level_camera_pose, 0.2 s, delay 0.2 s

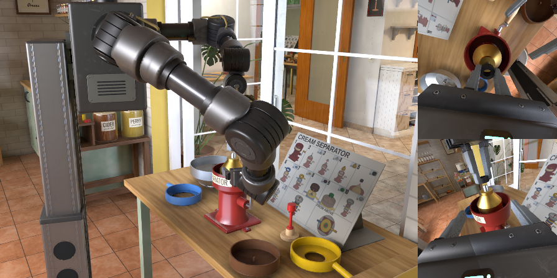R 102 447 1209, -19 13 97, 98 0 19, 100. L 83 401 1313, 0 100 0, -68 0 -74, 29. Base. Camera 678, 0 28 96, 100 0 0
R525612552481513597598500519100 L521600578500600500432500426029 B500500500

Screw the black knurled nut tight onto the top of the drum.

R525613555481513597598500519100 L521600578500600500432500426001
